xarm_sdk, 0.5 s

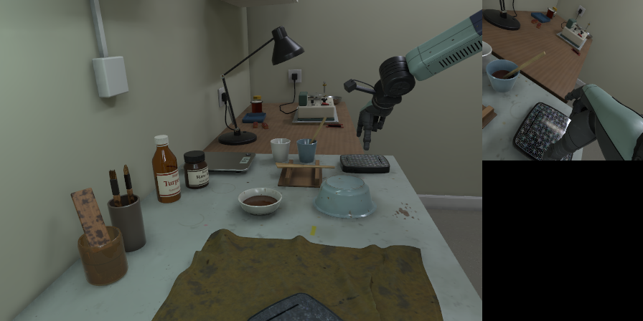R 605 -163 85, 14 8 -99, 76 -65 6, 71, tips 15 -12 123, 15 105 124, 6 44 74, -10 40 66, -22 39 60. Camera -38 663 384, 80 -49 -33, -54 -84 -6
arm.set_servo_cartesian([605.4, -162.8, 85.1, 176.7, -8.4, 50.0])
arm.set_gripper_position(632)
arm.move_thumb(14.9, -11.9, 123.1)
arm.move_index(15.2, 105.1, 123.9)
arm.move_middle(6.1, 43.8, 73.9)
arm.move_ring(-10.2, 40.1, 66.0)
arm.move_little(-21.7, 38.9, 59.5)

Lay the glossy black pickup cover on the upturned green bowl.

arm.set_servo_cartesian([597.3, -165.5, 54.6, 178.1, -12.0, 47.3])
arm.set_gripper_position(630)
arm.move_thumb(14.9, -11.8, 123.7)
arm.move_index(15.2, 105.4, 124.1)
arm.move_middle(6.2, 43.9, 73.6)
arm.move_ring(-10.3, 40.4, 65.3)
arm.move_little(-21.1, 39.4, 59.1)
